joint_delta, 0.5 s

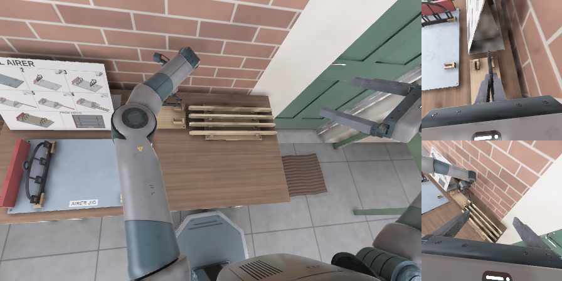R joints 101 59 -48 136 -90 90 42, 508 -225 1389, 71 33 -62, 53 -83 16, 128. L joints 87 14 -103 50 -110 96 124, 793 275 993, 3 53 -85, 100 -7 0, 10. Torso joints 794. Base. Camera 279 232 1755, 34 -22 -92, -14 -97 18

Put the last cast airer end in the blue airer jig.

R500500500501500500501500 L502505500510500503504490 B500500500
